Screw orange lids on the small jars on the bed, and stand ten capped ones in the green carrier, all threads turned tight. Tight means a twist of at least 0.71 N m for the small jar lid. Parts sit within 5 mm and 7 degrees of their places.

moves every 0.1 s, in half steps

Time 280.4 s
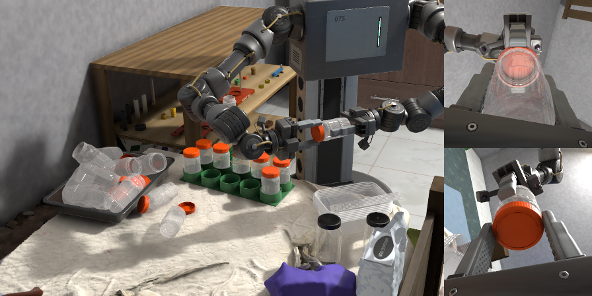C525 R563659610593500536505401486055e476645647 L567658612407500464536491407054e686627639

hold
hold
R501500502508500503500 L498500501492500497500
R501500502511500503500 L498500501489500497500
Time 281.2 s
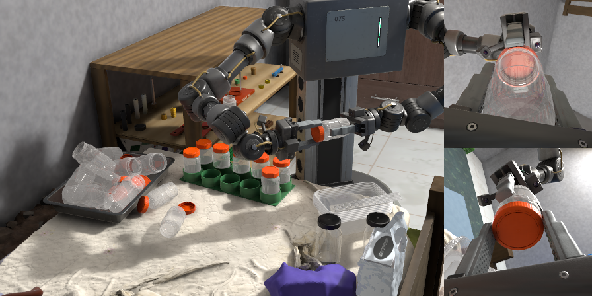C525 R563659610593500536507402481055e476645647 L567658612407500463536485408054e685627639

hold
hold
R501500502509500504500 L498500501492502497500
R501500502514500506500 L498500501486502494500
R502500499516500505500 L498500501483500493500
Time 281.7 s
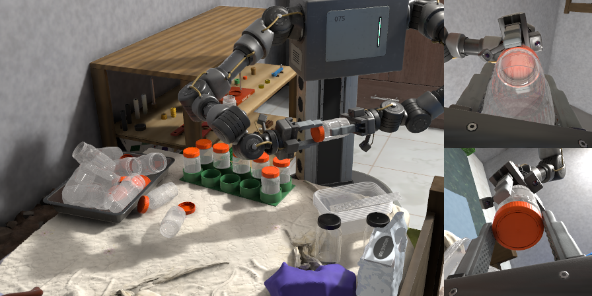C525 R563659610593501536510403476055e476645647 L567659612407500464535480409054e685626639

R502498499516500505500 L500498500484500495500
L500498500489500497500
L498500501
R500500500505500502500
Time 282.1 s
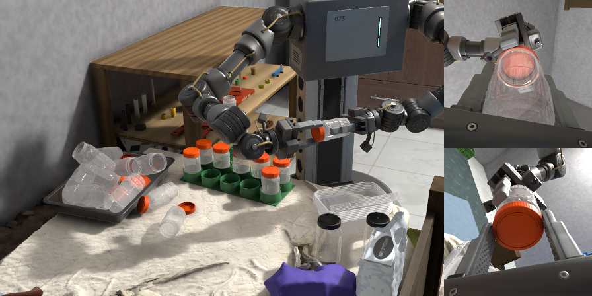C525 R563659610593500536511404473055e477645647 L567658612407500463535476410053e685626639

hold
B500500499
B500500490
B500500473
R498500501 L496500500 B500500454
